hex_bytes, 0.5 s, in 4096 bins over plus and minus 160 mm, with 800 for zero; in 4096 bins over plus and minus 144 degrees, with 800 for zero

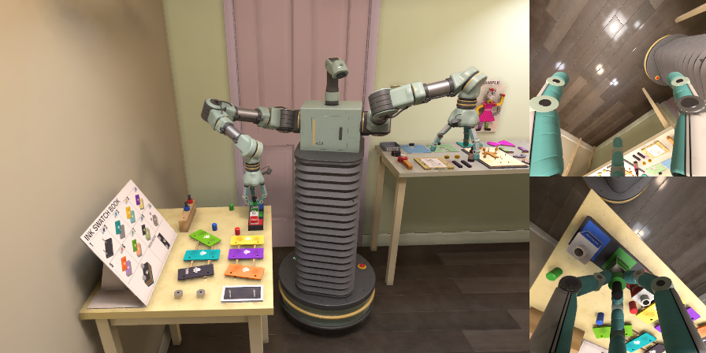R -69 696 1353, 0 100 0, 20 0 -98, 19, tips 0 -18 146, 15 8 146, -15 8 146. L 675 441 1217, 0 100 0, -97 0 25, 142, tips 0 82 147, 71 -41 147, -71 -41 147. Base. Camera 777, -1 39 92, 100 4 0

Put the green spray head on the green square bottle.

7FA80280D7FF7FFB54F8F800800800800800800800800800800800800800800800000800800800800800800800800800800800800
